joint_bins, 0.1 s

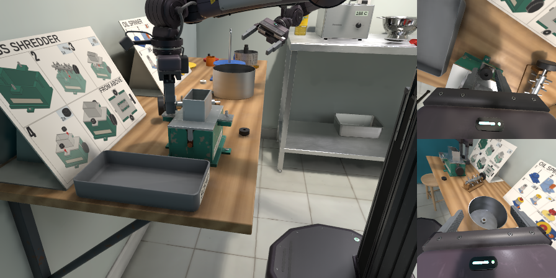R joints -20 32 21 82 -72 15 154, 398 -308 185, 54 74 -41, 84 -42 35, 110. L joints 23 -9 4 63 62 -78 145, 523 238 112, 1 1 -100, 46 -89 0, 40. Torso joints 946. Base. Camera 247 871 351, 25 -87 -43, -96 -28 1

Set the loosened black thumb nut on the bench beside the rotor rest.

128 128 128 128 128 128 128 255 125 130 126 131 120 125 116 92 128 128 128 128
